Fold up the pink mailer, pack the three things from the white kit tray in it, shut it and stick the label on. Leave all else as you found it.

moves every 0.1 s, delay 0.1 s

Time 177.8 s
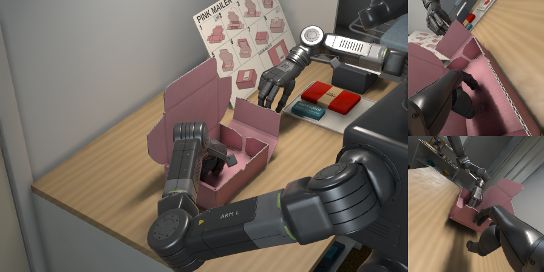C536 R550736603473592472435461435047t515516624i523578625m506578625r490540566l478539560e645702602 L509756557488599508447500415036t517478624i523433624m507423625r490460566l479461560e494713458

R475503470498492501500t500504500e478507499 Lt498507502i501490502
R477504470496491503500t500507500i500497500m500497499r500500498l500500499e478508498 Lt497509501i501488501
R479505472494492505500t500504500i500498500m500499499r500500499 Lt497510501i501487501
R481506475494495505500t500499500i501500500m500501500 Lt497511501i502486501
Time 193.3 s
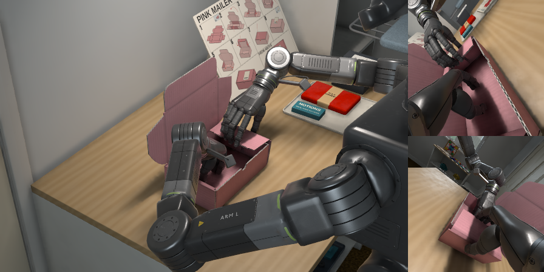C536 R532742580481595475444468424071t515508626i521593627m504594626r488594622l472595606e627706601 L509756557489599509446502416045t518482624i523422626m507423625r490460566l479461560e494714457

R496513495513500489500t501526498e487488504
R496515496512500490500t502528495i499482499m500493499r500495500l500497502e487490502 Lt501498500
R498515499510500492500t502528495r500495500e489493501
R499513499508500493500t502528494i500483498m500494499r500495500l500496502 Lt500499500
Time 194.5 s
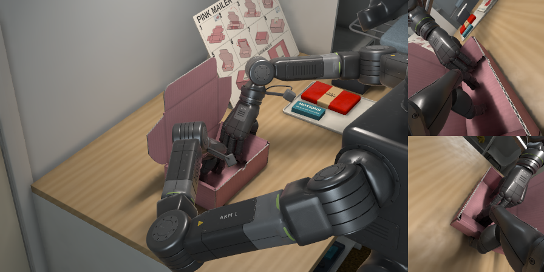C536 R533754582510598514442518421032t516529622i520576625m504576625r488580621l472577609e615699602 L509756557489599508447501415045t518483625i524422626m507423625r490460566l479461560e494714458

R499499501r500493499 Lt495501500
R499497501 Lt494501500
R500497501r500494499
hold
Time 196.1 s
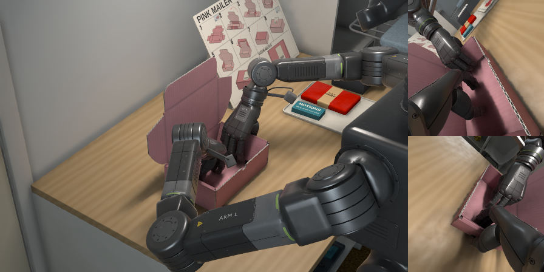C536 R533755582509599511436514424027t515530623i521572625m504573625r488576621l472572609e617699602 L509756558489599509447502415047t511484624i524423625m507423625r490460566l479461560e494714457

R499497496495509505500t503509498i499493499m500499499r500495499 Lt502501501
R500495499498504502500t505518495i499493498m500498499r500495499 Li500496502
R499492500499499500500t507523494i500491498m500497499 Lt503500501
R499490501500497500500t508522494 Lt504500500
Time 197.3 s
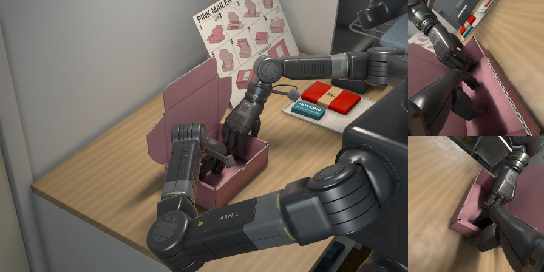C536 R533752581505600506432508427023t516528624i520564624m504568624r488573621l472570609e621700602 L509756557489599510446502416047t513484624i524422625m507422625r490460566l479461560e494714457

Rt500502500i500503501
Rt500502500m500501501
Lt508499501
Li499496501
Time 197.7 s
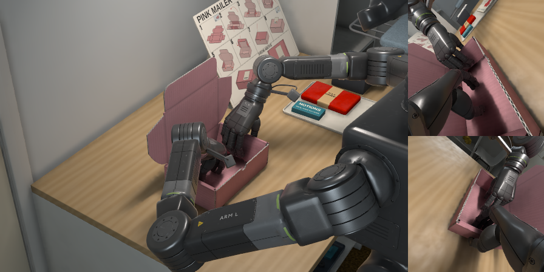C536 R533752581505600506432508427028t515525625i521567625m504569625r488573621l472570609e621700602 L509756557489599509446502416046t513483624i524421625m507422625r490460566l479461560e494714457

R500501501500498499500t501510497i500497499m500498499r500499500l500499500 Lt508500500
R500501502500495500500t502522494i500491498m500495498r500498500 Lt509500500
R500501503500493500500t504532488i500485495m500492497r500496499l500498500
R500500503500491500500t503530488i500486496r500496499l500498500
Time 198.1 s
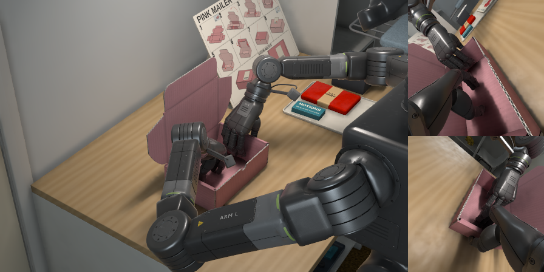C536 R533752582505600507435508425019t516531624i521563624m504566624r488571621l472570609e620700602 L509756557489599509446502416047t514484624i524422625m507422625r490460566l479461560e494714457

R499500501499493500500t502528489i500488496m500494499r500496499
R498499500499496501500t502525490i499487496l500498500
R498499500498498501500i499487495m500496499l500498500
R498499499498499502500t501523490i499488496m500497499r500498500
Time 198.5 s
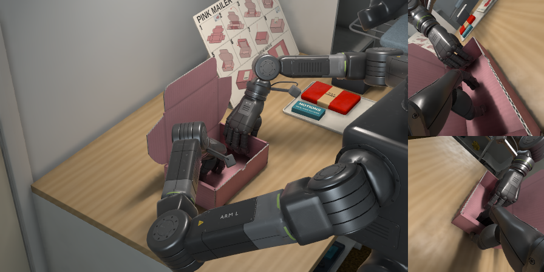C536 R534752583504600506441508420005t517539622i520558623m504560623r488567620l472567609e620700602 L509756557489599509446501416047t516485624i524423625m507422625r490460566l479461560e494714458

R498499499t501523489i500487495m500496499l500498500
R497499499499500501500l500498500
Rt501524490i500486495m500496499r500499500 Lt504499501
Rm500496499r500499500l500498500 Li499495501
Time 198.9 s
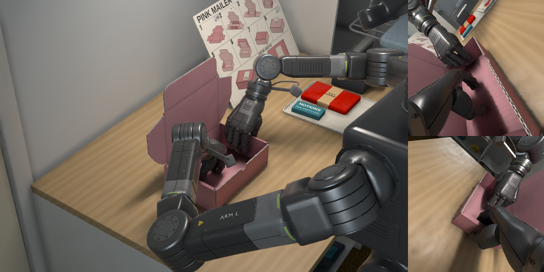C536 R534752583503600504441505419004t517539622i521558623m504559623r488565620l473565609e621700602 L509756557489599509446501416047t517484624i524422625m507422625r490460566l479461560e494714458

Rt500524489l500498500
Ri499486494m500495498r500499500 Lt503499500
R498502499498500501500r500499500l500498500 Lt503499500i500495501
R498504499497500502500
R498506500497500502500 Lt502499500
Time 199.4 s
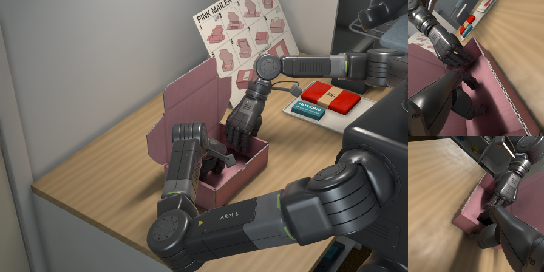C536 R534752583502600503441504419004t517539623i520557624m504558623r488564620l473562609e621701602 L509756557489599509446501416047t517484624i523422626m507422625r490460566l479461560e494714458

R498507500497500502500r500499500l500498500
R498509500496500502500
R498511500496500502500t500523489m501495497 Li501495501
Rt500523490i500486494r500499500l500498499 Lt502499501
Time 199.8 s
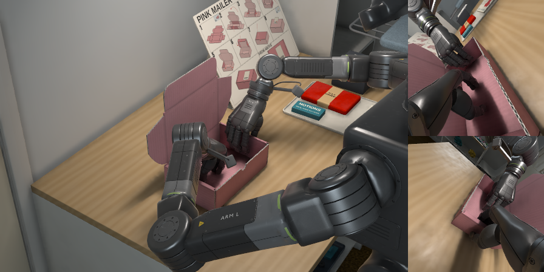C536 R534753583499600498441498419004t517539623i520557624m504558623r488563620l473560609e622702602 L509756557489599509447502415047t516484624i523422626m507422625r490460566l479461560e494714457

Rt502526487i500488495m500497499
Lt501498501
hold
R497510499500500500500 Lt501499500i501495500
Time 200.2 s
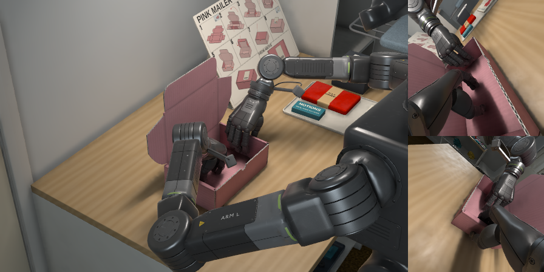C536 R534753583498600497441496419004t517540622i521558624m504559623r488562620l473559609e623703602 L509756557488599509447501415046t516484625i523422626m507422625r490460566l479461560e494714457

Li502495500
Lt500499500
R497510498501500498500 Lt500499500
R497510498504500496500e494496501
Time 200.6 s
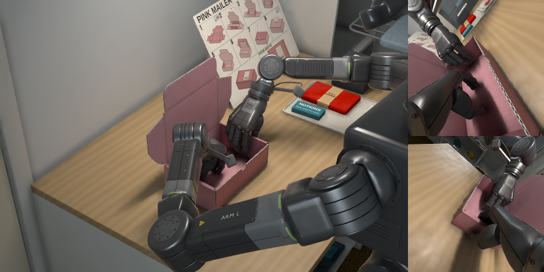C536 R534753584497600497441496419004t517540622i521558624m504559623r488562620l473559609e623703602 L509756557488599509447501415046t516484625i524422625m507422625r490460566l479461560e494714458

R497510498507500494500
R497510498508500493500 Lt499499500
R497510498508500493500
R497511498508500493500
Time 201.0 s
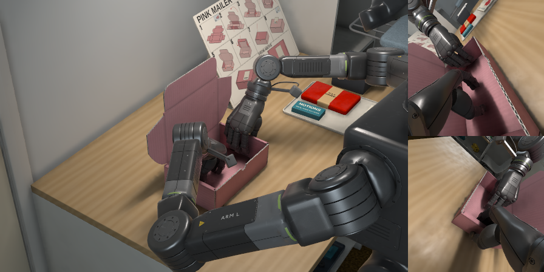C536 R534753583505600508441509420004t517539622i521558624m504559623r488562620l473559608e619699602 L509756557488599509447501415046t516484624i524422625m507422625r490460566l479461560e494714458

R498511498509500493500
R498511499509500493500 Lt498500500
R498511500507500494500
R499510500 Li502496501
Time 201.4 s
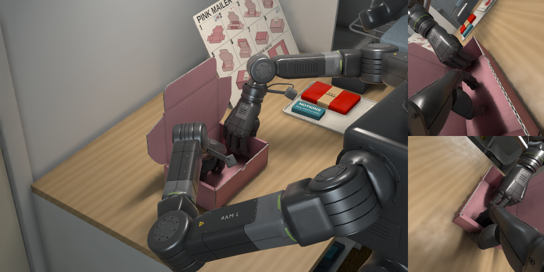C536 R534753583512598518442522421004t517538623i521557623m504558623r488562620l473559608e615697602 L509756557488599509447501415046t516484624i524422625m507422625r490460566l479461560e494714458

hold
Li502497501
Lt497500500
R498501501500500500500
hold
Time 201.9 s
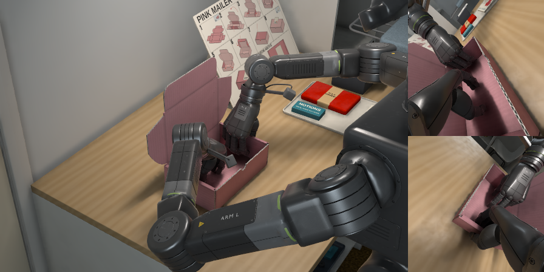C536 R534753583513597519442523422004t517538623i521557623m504558623r488562620l473559608e615697602 L509756557489599509447502415047t516484624i524422626m507422625r490460566l479461560e494714457

hold
Lt496499500
R499500500
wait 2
Lt495499500i501496500
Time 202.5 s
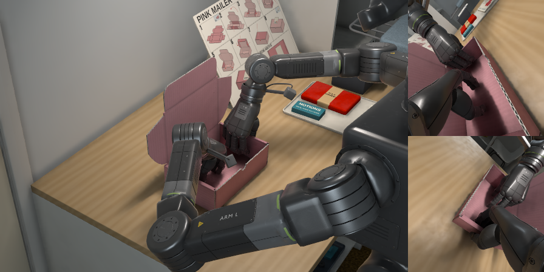C536 R534753583513597519442523422005t517539623i521558624m504559623r488562620l473559608e615697602 L509756557489599509448502415047t516484624i524423626m507422625r490460566l479461560e494714457

R499500500
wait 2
Lt495499501
hold
R499503500t501522491i499490497m501497499l500501501
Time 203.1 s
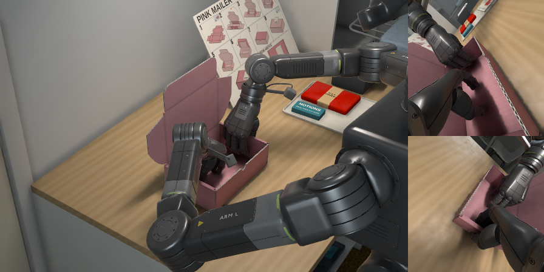C536 R534753583513597519442523422005t517539623i521558624m504559623r488562620l473559608e615697602 L509756557489599508448501415047t516484624i524422625m507422625r490460566l479461560e494714457

R499508501500500499500t501518492i499491497m501498499 Li502497501
R499511501500500498500t500516494i500493498 Lt494499500
Rt500514495i500494498m500499500l500499500
R499509501t500514495m500500501r500501501
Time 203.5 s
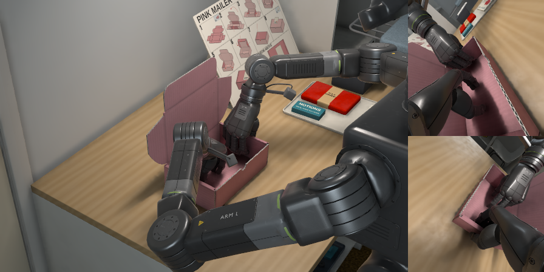C536 R534753583513597519442523422005t517538623i521557624m504558623r488562620l473560609e615697602 L509756557488599508448501415046t516483625i523422625m507422625r490460566l479461560e494714458

Ri500495499
Lt495499499
Lt495499499i501499501
Rm500499499r500499500
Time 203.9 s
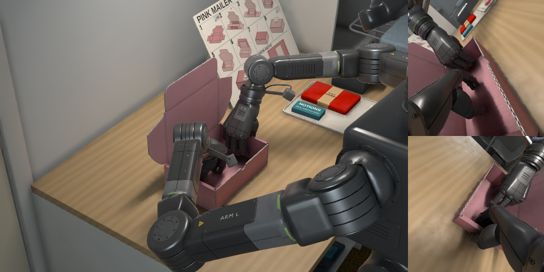C536 R534754583514597519442523422006t517538623i521558624m504559624r488563621l473559609e614697602 L509756557489599509447502415047t513484625i524421625m507422625r490460566l479461560e494714457

Lt499500500i501499501
hold
Rt501511497i499496499 Lt501500500i500500501
R499503500499500500500t500504499i500498500
R499499500497500502500t500499500i500501500m500501500r500501500l500501500 Lt502500500
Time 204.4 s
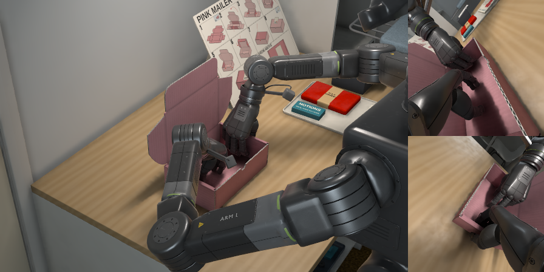C536 R534754583514597519443523422006t517537623i521558624m504559623r488562621l473559609e614697602 L509756557489599510447503415047t511484624i525421626m507422625r490460566l479461560e494714457

R500489501494500505500t500499500r500502500l500502500 Lt503500500
R500478501491500507500t500502499i500500499m500500501r500501500l500501500
R499469500490500507500t500502499i500501500m500501500r500501500 Lt504500500i499500500
R499466499490500507500t500500499i500502500m500502500r500502500l500501500 L497514496t504500501
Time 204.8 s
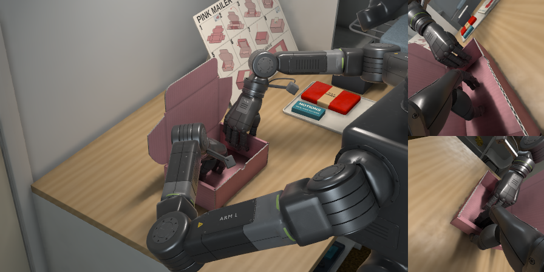C536 R534748583507599510441512420009t517534624i521558624m504559624r488563621l473560609e618697603 L509756558490599510447503416047t512484624i525422626m507422625r490460566l479461560e494714457

R503467502492503507500t500492500i500509501m500509501r500508500l500508500 L494498492497501502500t505500501
R510470507493507507500t499484500i500515501m500515501r500513500l500515500 L491478488497502502500t506500501
R519476513494511507500t499478500i500519501m500515501r500515501l499516501 L490458487499503502500
R526479516494514507500t499480500i500519500m500516501r500517500l499521500e546493505 L493445487500504501500t499502500i500499500m500497500
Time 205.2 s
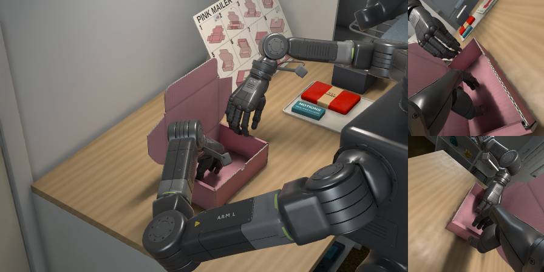C536 R536735585496600498435496425039t516520624i521573625m504573625r488576622l473574610e628695605 L506749554489599508444501417047t517484625i524422626m507422625r490460566l479461560e492710455

R531482518494515507500t499483500i500517500m500518500r500515500l500516499e550492502 L493451482501502499500t498508500i500493500m500492500
R530483519494515507500m500513500e550492499 L491459477502498498500t498513500i500488500m500487500
R529483519495516507500l501505498 L487470468504492496500
R528483518495516507500 L485479460506488494500
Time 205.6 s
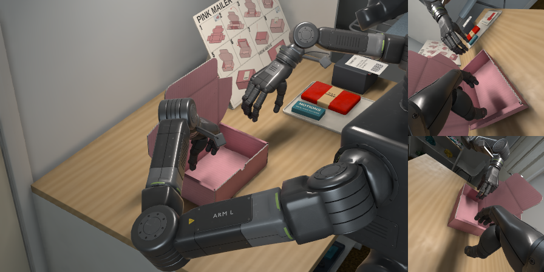C536 R547728592486599492423484439071t515504624i521590625m504590625r488590622l473588610e644693606 L504733548490599511445503417066t515494625i524413626m507412625r490460566l479461560e488705451

R529482518495516508500 L484485454507485493500
R530482518494515508500 L484486453507485493500
R530483519494515507500l499503499 L485486454507485493500
R528484518495515506500 L485486455507485493500
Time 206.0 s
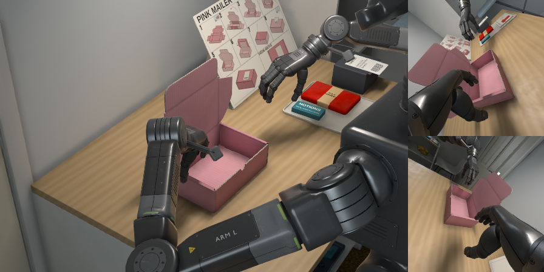C536 R558721599474596489414472458073t515503624i521590625m504591625r488591622l473590609e663688603 L498726530496598519463516408073t515497625i524410626m507409625r490460566l479461560e489703428

R518489512497511504500 L485486454507484493500
R508495505 L485486454508484493500e519465437
L485486454508485493500
L485486456507486493500
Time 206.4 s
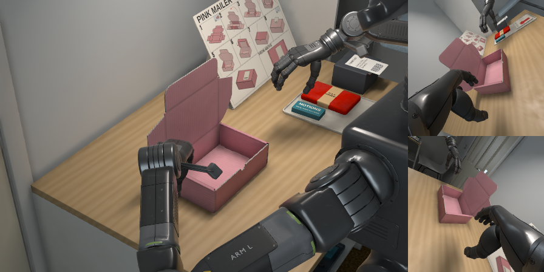C536 R564718604468594489411466470073t515502624i521590625m504591625r488591622l473591608e674683599 L492721512500596529486529405073t515498625i524410626m507409625r490460566l479461560e495694403

L490490471504490496500
hold
L499500499
hold
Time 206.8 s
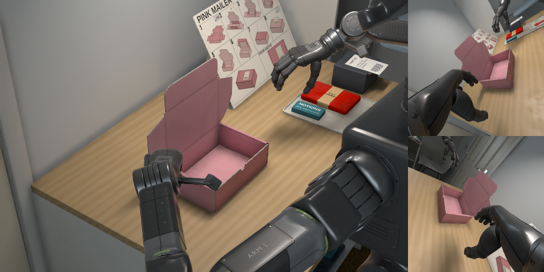C536 R564718604468594489411466470073t515502624i521590625m504591625r488591622l473591608e674683599 L490717503500594534498534406073t515498625i524410626m507409625r490460566l479461560e502679388

hold
hold
hold
R501499499 L501499498
R501499499
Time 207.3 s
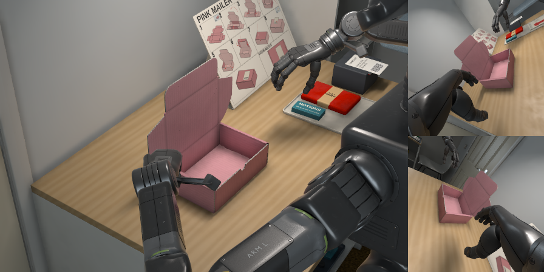C536 R563718604468594489411466470073t515502624i521590625m504591625r488591622l473591608e674683599 L489717503500594534498534406073t515498625i524410626m507409625r490460566l479461560e503679388

R501499499500500501500
hold
hold
hold
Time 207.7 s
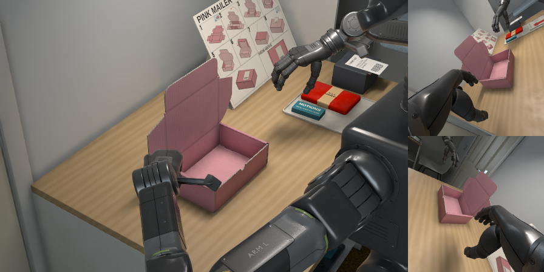C536 R564718603467594489411466470073t515502624i521590625m504591625r488591622l473591608e674683599 L489717502500594534498534406073t515498625i524410626m507409625r490460566l479461560e503679388

Rt500497501i500506499m500502500r499501500
Rt500484499i500519495m500512498r499507499l499504499
Rt498473492i500530488m500522494r500517496l498512494
Rt500469484i500530485m500530488r500529489l498521488
Rt503478485i500518489m500527486r500529487l498525482
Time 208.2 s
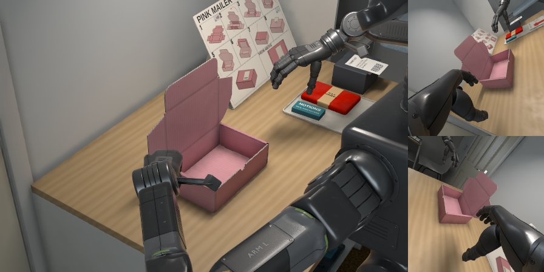C536 R564718603467594489411466470096t514487623i521608620m504602623r487599620l472596607e674683599 L489717502500594534498534406073t515498625i524410626m507409625r490460566l479461560e503679388

Rt501488489i500511492r500519490l498521481
Rt499495495m500509494r500511493
Rt499498498r500506496
R501500500t500501501i500498502m500498502r500498502l501496504
